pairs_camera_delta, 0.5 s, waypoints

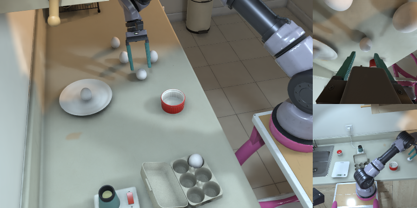R -63 -151 1234, 14 97 20, 97 -17 15, 58. Camera 847, -1 -69 -72

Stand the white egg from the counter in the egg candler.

position x=+0 y=+27 z=+29 rotation rx=+0.0 ry=-0.3 rz=+0.3 grip=-6
